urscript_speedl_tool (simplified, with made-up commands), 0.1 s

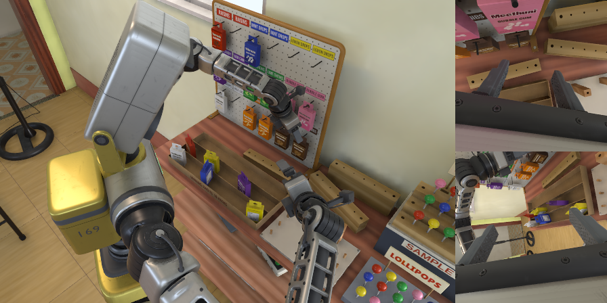R 148 647 540, -11 47 88, 44 81 -38, 110. L 211 761 861, 40 90 17, 38 1 -92, 66. Base. Camera 1002, -1 70 71, 100 1 0

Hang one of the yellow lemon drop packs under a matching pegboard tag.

right: speedl(in_tool([0.000, 0.000, 0.000, 0.00, 0.00, 0.00]), a=5)
right: rq_move(0)
left: speedl(in_tool([-0.132, 0.118, 0.011, -0.70, -0.03, 1.50]), a=5)
left: rq_move(103)
set_base([0.000, 0.000, 0.00])
